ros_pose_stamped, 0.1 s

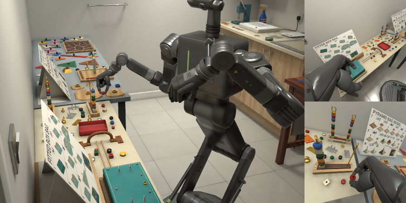R 175 -609 89, 21 14 -97, 57 -82 0, 7, tips 15 28 124, 16 58 126, 6 44 67, -9 40 59, -21 40 54. L 429 202 375, -27 -28 -92, -76 65 2, 29, tips 15 -16 124, 15 -78 125, 6 -44 74, -10 -41 66, -22 -39 59. Base. Camera 1232 872 826, -64 -65 -41, -71 70 1
right_pose: {position: {x: 0.1749, y: -0.6095, z: 0.0886}, orientation: {x: -0.947, y: -0.294, z: -0.125, w: 0.036}}
right_gripper: {position: 0.0075}
right_thumb: {thumb_x: 0.0152, thumb_y: 0.0284, thumb_z: 0.1245}
right_index: {index_x: 0.0157, index_y: 0.0580, index_z: 0.1259}
right_middle: {middle_x: 0.0060, middle_y: 0.0439, middle_z: 0.0668}
right_ring: {ring_x: -0.0095, ring_y: 0.0403, ring_z: 0.0590}
right_little: {little_x: -0.0212, little_y: 0.0400, little_z: 0.0539}
left_pose: {position: {x: 0.4286, y: 0.2020, z: 0.3754}, orientation: {x: 0.410, y: -0.890, z: 0.072, w: 0.186}}
left_gripper: {position: 0.0293}
left_thumb: {thumb_x: 0.0150, thumb_y: -0.0163, thumb_z: 0.1244}
left_index: {index_x: 0.0149, index_y: -0.0776, index_z: 0.1253}
left_middle: {middle_x: 0.0062, middle_y: -0.0436, middle_z: 0.0741}
left_ring: {ring_x: -0.0100, ring_y: -0.0407, ring_z: 0.0656}
left_little: {little_x: -0.0217, little_y: -0.0386, little_z: 0.0593}
base: {forward: 0.0000, left: 0.0000, turn_left: 0.000}

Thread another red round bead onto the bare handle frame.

right_pose: {position: {x: 0.1971, y: -0.5778, z: 0.1381}, orientation: {x: -0.916, y: -0.379, z: -0.124, w: 0.051}}
right_gripper: {position: 0.0000}
right_thumb: {thumb_x: 0.0160, thumb_y: 0.0433, thumb_z: 0.1197}
right_index: {index_x: 0.0181, index_y: 0.0430, index_z: 0.1207}
right_middle: {middle_x: 0.0060, middle_y: 0.0439, middle_z: 0.0638}
right_ring: {ring_x: -0.0095, ring_y: 0.0410, ring_z: 0.0573}
right_little: {little_x: -0.0212, little_y: 0.0410, little_z: 0.0519}
left_pose: {position: {x: 0.4287, y: 0.2019, z: 0.3754}, orientation: {x: 0.410, y: -0.890, z: 0.072, w: 0.186}}
left_gripper: {position: 0.0295}
left_thumb: {thumb_x: 0.0151, thumb_y: -0.0159, thumb_z: 0.1244}
left_index: {index_x: 0.0150, index_y: -0.0775, index_z: 0.1253}
left_middle: {middle_x: 0.0061, middle_y: -0.0435, middle_z: 0.0737}
left_ring: {ring_x: -0.0100, ring_y: -0.0406, ring_z: 0.0652}
left_little: {little_x: -0.0215, little_y: -0.0386, little_z: 0.0593}
